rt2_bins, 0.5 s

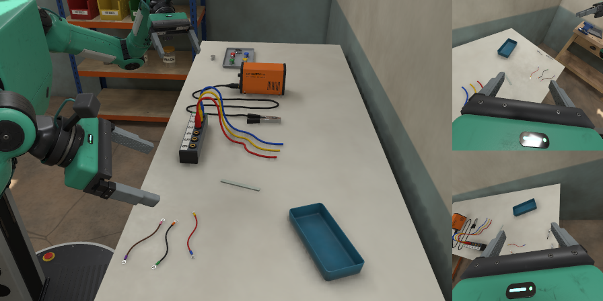R 459 -477 396, 78 21 -59, 10 -97 -22, 100. L 516 103 376, 28 -81 -52, -92 -38 8, 98. Camera 529 -988 780, 9 82 -57, 99 -11 0

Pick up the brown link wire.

0 127 165 100 100 129 173 56 106 58 74 150 123 71 63
